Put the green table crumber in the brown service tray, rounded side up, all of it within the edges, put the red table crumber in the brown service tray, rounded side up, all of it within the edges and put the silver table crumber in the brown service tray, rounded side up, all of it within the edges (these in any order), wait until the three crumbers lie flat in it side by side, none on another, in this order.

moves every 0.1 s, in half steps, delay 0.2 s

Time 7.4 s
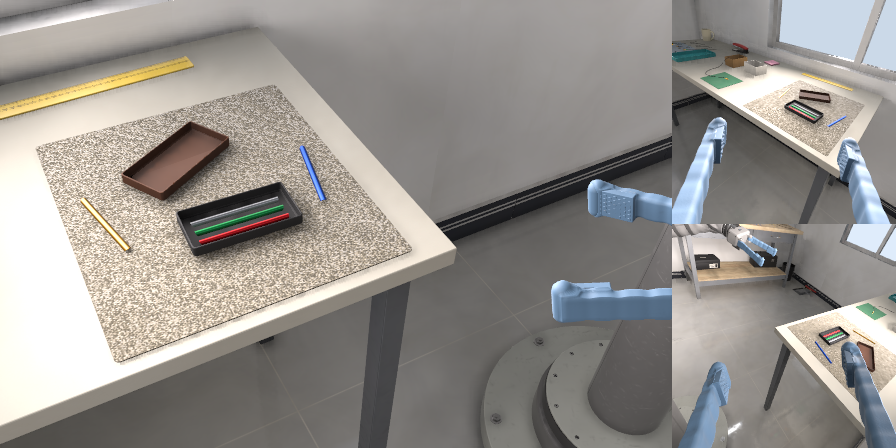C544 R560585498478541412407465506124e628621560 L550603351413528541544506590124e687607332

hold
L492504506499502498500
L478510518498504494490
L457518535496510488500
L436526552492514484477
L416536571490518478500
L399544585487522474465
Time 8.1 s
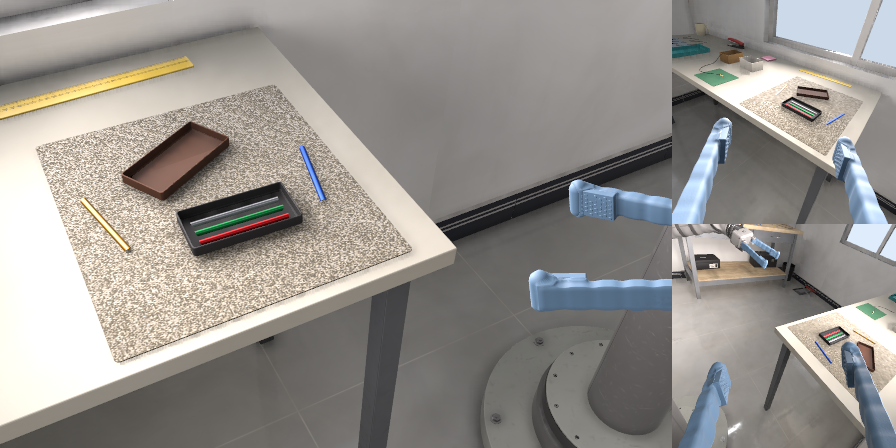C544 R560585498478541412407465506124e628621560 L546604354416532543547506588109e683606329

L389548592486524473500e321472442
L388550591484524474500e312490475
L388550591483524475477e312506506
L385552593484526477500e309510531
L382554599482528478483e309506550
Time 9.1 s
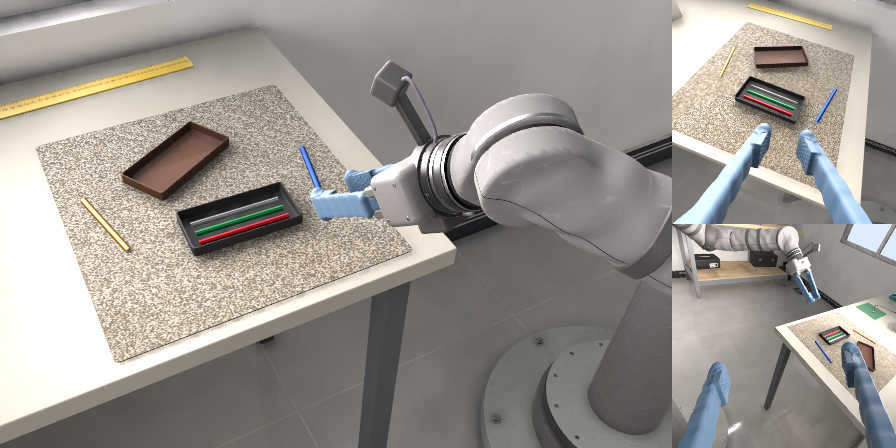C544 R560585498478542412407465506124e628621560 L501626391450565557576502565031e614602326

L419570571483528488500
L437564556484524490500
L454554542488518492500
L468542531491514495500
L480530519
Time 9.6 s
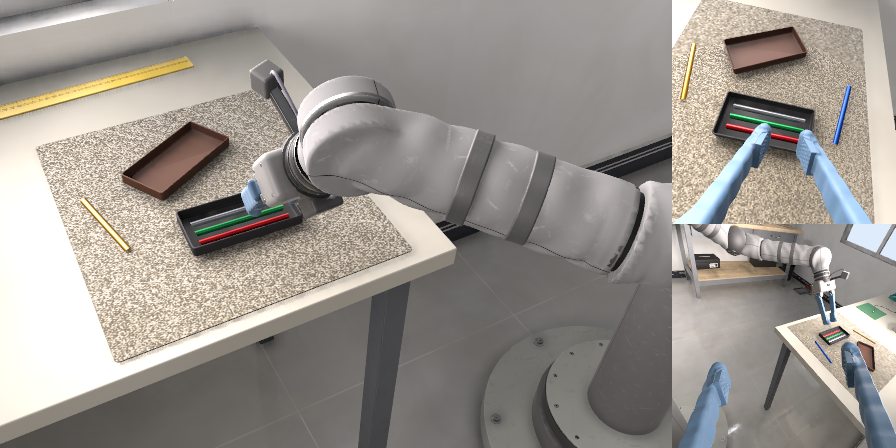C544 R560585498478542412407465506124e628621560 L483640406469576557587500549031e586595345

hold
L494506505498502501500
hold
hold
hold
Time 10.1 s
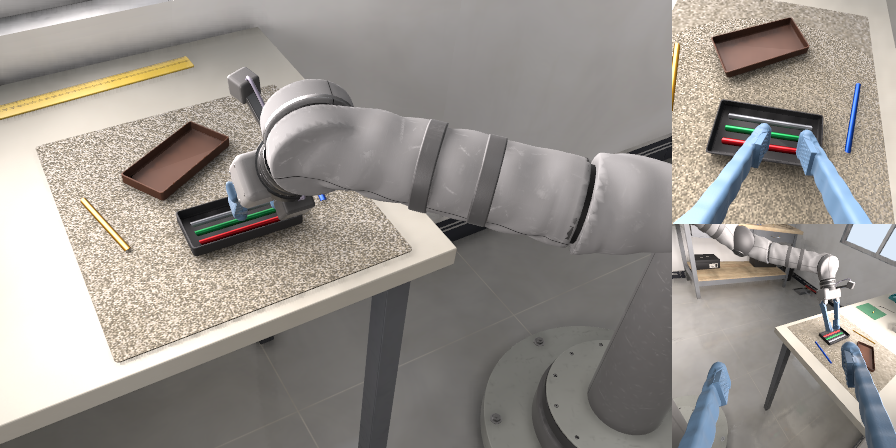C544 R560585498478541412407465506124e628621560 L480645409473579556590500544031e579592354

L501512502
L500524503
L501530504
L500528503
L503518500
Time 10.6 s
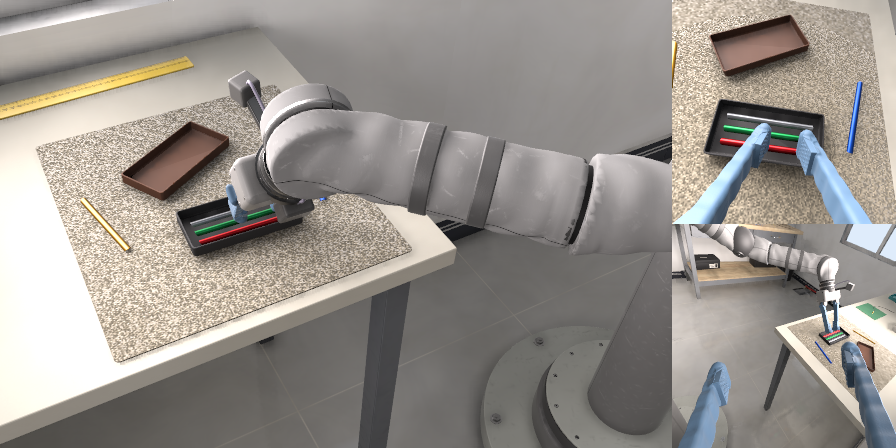C544 R560585498478541412407465506124e628621560 L480647409473579556590500544031e579592354

L508508494
L517502486
L526500479e525516474
L532500476
L534500475
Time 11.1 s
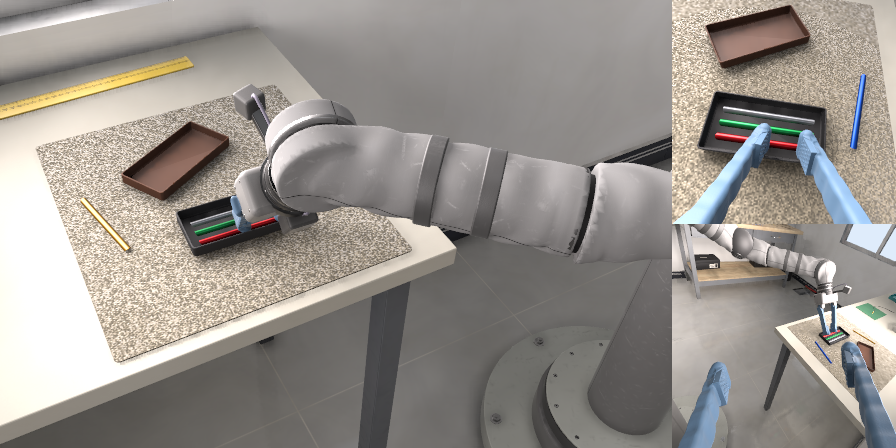C544 R560585498478541412407465506124e628621560 L481650408473579556590500544031e580594354

L531500478
L526500481
L520500486
L514498489
L508484494
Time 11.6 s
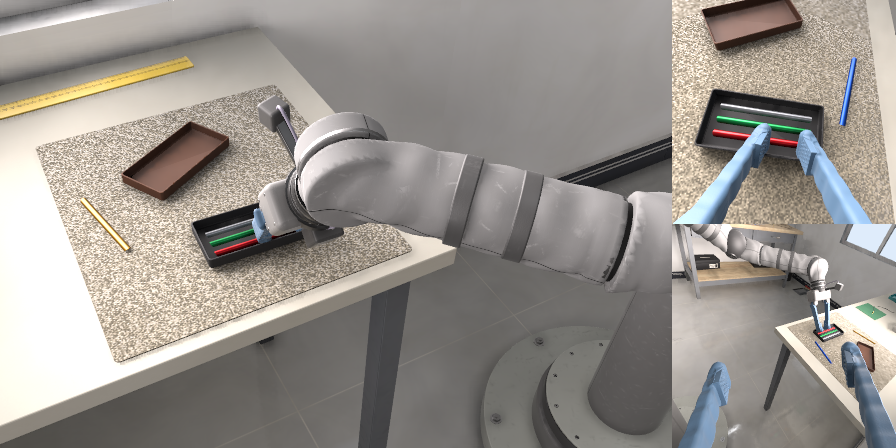C544 R560585498478541412407465506124e628621560 L487650404473579555590500544031e586597348

L500470500
L486466514500494500500
L471474531500486500500
L450484553501476502500
L431488571503468503500
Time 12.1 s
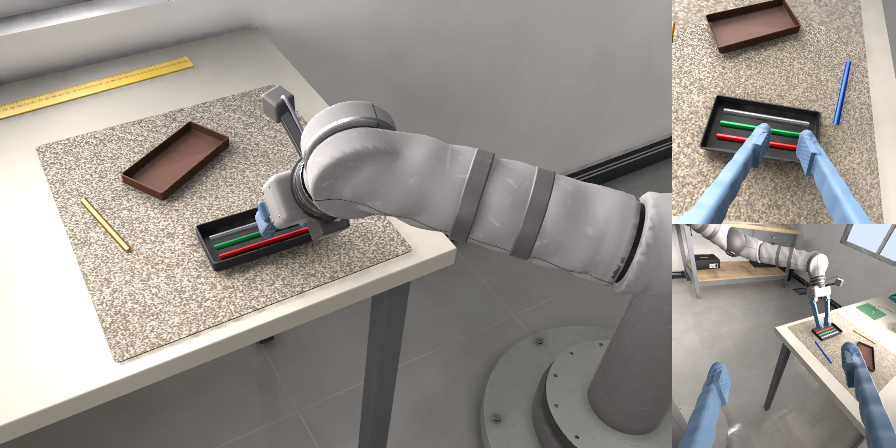C544 R560585498478541412407465506124e628621560 L488646403472579555589500545031e587596345

L414490588504460505500
L403490597504456505500e454506605
L399496600504452505500
L400502602504452505500
L408508593504454505500e453470613
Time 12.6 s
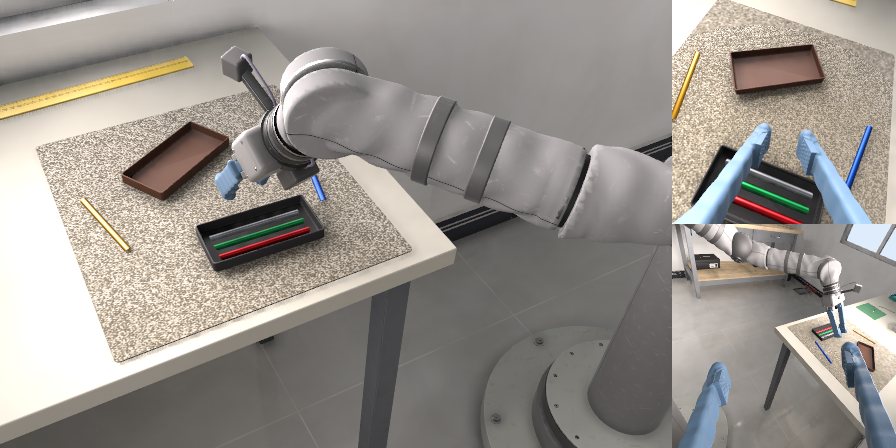C544 R560585498478542412407465506124e628621560 L472644419458577548576500565031e580597358

L420512583502460506500e455458601
L438510560501470504500e465458577
L456508541501478504500e475468559
L475504520
hold
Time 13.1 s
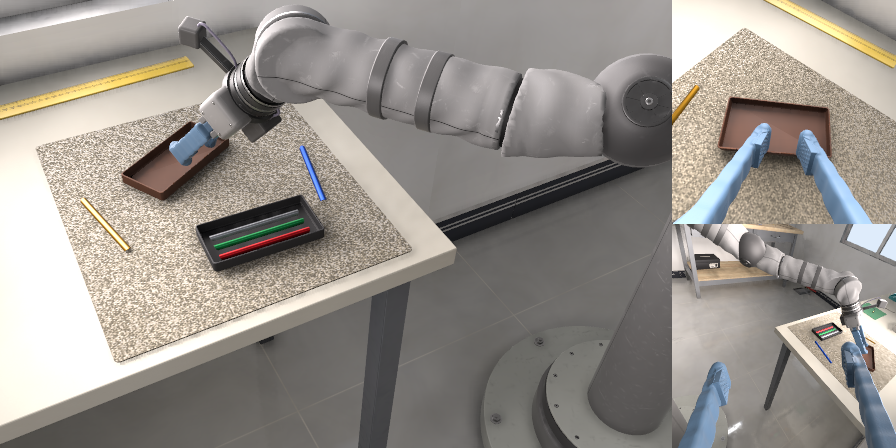C544 R560585498478542412407465506124e628621560 L456645436445575537555499583031e570591381

L496500501
hold
hold
hold
L498512501
L497522503
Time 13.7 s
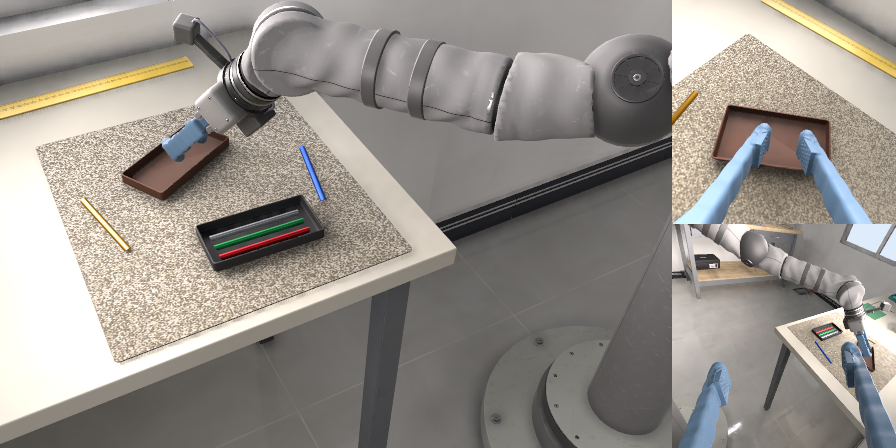C544 R560585498478541412407465506124e628621560 L454646438443574535552500586031e568588385

L497530503
L500526503
L507518499
L519510495
L537504488
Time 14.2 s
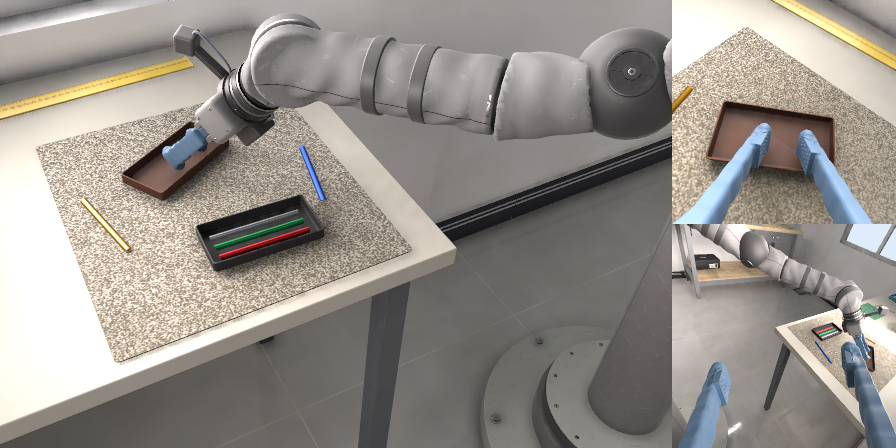C544 R560585498478541412407465506124e628621560 L453650438443574535552500586031e568588388

L553502483e528536418
L566502483
L570502482
L571502483
L569502483
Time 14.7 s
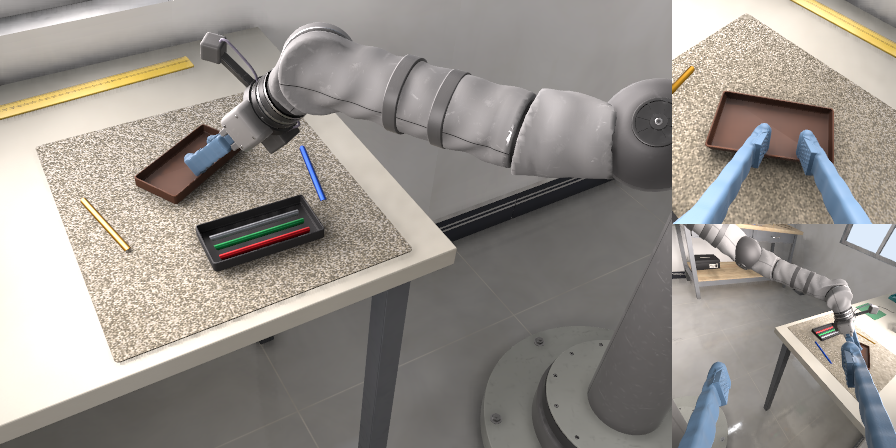C544 R560585498478541412407465506124e628621560 L462650436442574534551501586031e573594377

L561502484
L554502484
L542502489
L529498492
L516484497
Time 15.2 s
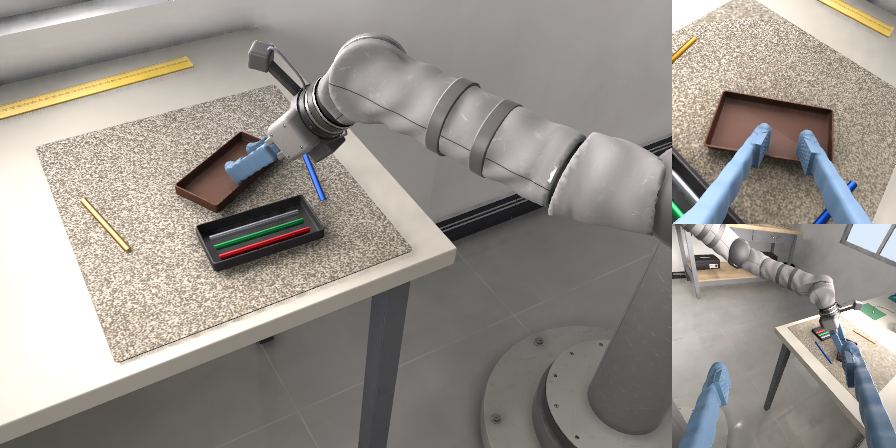C544 R560585498478541412407465506124e628621560 L475651432442574534551500586031e580600363

L506470498500500497477
L501470492499492493500
L502480483499482486500e479472494
L504492471500468474500e468454492
L506494457499458464500e455432493
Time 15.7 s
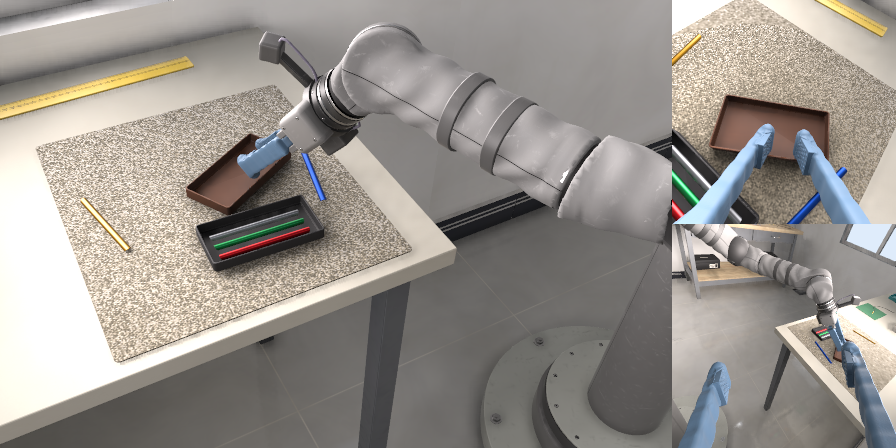C544 R560585498478541412407465506124e628621560 L478647431443575533550499587012e582600359

L510500446499448457500e446412497
L511500437497440451500e441402507
L513502433497436448500e446412523
L513500433497436448500
L514504435498436447500
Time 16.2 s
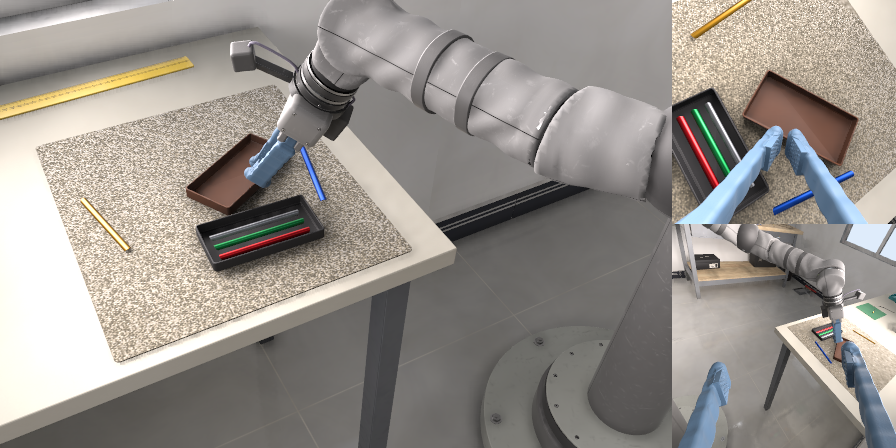C544 R560585498478541412407465506124e628621560 L479647422457589516517491598005e573587358

L515504439497438448500
L514506445497442451500
L512506452497450458500
L509506464498462468500
L508504475498474478500
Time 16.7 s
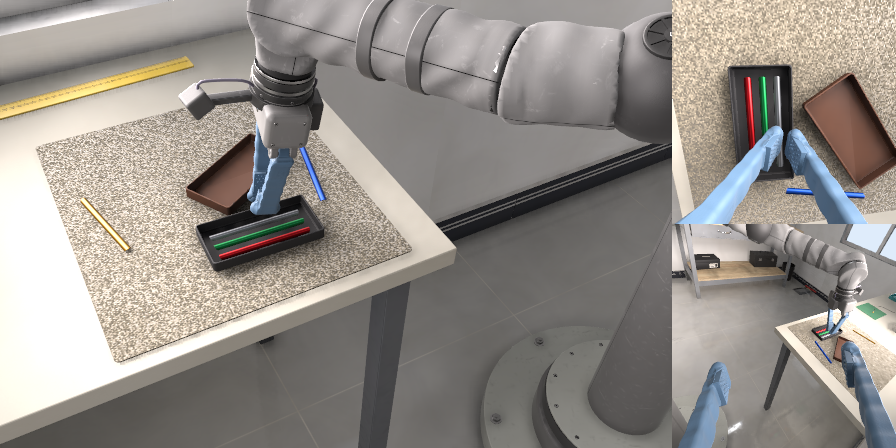C544 R560585498478542412407465506124e628621560 L482647409487599502471494595005e565575368

L504502486498486488500
hold
L500500497499498498500
hold
hold
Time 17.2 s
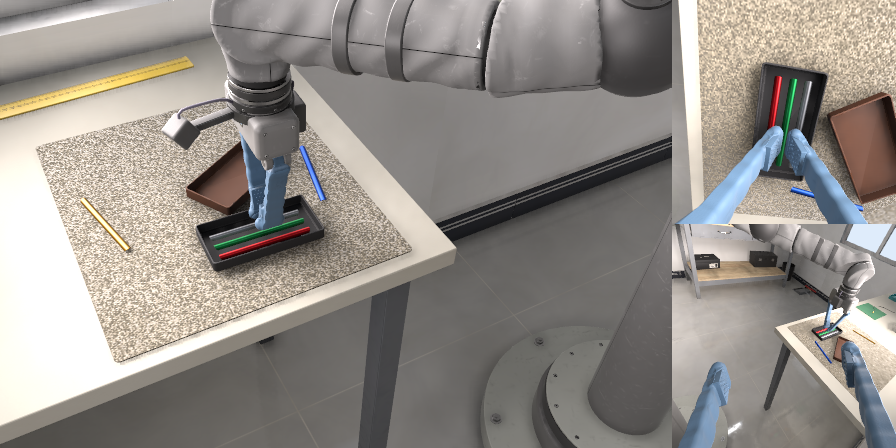C544 R560585498478541412407465506124e628621560 L483648404500600501456499590005e562570378

L500500500
L500506500
L500514500
L500522500
L500524500
L500524500
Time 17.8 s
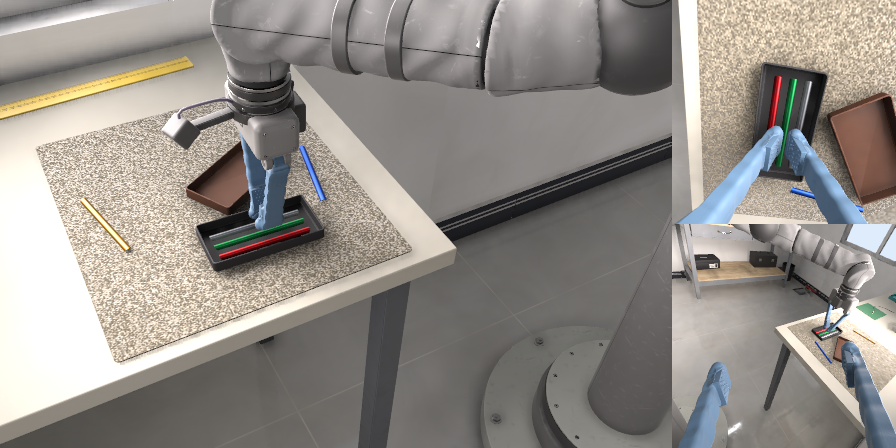C544 R560585498478541412407465506124e628621560 L483649404500600500456500590005e562571379

L500524500
L500522500
hold
hold
hold
